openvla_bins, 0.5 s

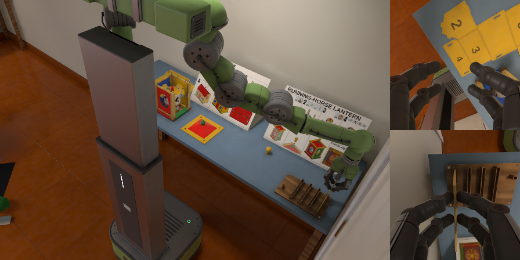R 551 219 1248, -7 72 69, -77 -48 43, 1, tips 19 -8 147, 18 9 147, -18 9 147, -18 -9 147. L -379 -416 1726, -4 74 68, 95 -19 26, 39, tips 18 28 146, 18 -27 147, -18 -27 147, -18 27 147. Base. Camera 1160, 4 -74 -68

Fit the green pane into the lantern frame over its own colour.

129 121 121 128 128 128 0 128 145 117 128 105 112 128 105 112 128 151 112 128 128 128 128 128 128 79 128 128 128 128 128 128 128 128 128 128 128 128 128 128 128
